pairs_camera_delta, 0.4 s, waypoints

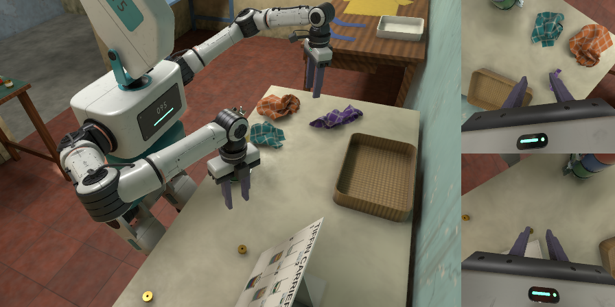R 18 129 895, 6 75 66, 85 -39 35, 43. L 294 -230 1145, 7 74 66, -16 -65 74, 60. Base. Camera 855, -6 -75 -66

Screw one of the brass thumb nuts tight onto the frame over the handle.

R: position x=+15 y=+129 z=+31 rotation rx=-1.0 ry=-13.2 rz=-11.5 | L: position x=+0 y=+0 z=+0 | base forward=+0 left=+0 turn_left=+0.0
